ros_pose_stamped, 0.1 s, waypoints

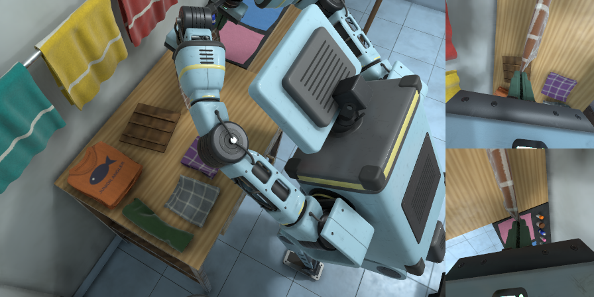R 657 -188 1038, 35 0 -94, 94 0 35, 4. L 655 39 1058, 36 -1 -93, -93 0 -36, 2. Base. Camera 180 563 1811, 26 -40 -88, -86 -51 -2
right_pose: {position: {x: 0.6567, y: -0.1882, z: 1.0376}, orientation: {x: 0.695, y: 0.697, z: 0.124, w: 0.128}}
right_gripper: {position: 0.0035}
left_pose: {position: {x: 0.6550, y: 0.0393, z: 1.0580}, orientation: {x: -0.696, y: 0.695, z: -0.130, w: 0.125}}
left_gripper: {position: 0.0025}
base: {forward: 0.0000, left: 0.0000, turn_left: 0.000}

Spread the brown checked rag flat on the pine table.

right_pose: {position: {x: 0.6449, y: -0.1929, z: 1.0060}, orientation: {x: 0.694, y: 0.695, z: 0.132, w: 0.134}}
right_gripper: {position: 0.0041}
left_pose: {position: {x: 0.6381, y: 0.0423, z: 1.0304}, orientation: {x: -0.693, y: 0.697, z: -0.132, w: 0.126}}
left_gripper: {position: 0.0039}
base: {forward: -0.0001, left: 0.0004, turn_left: 0.000}
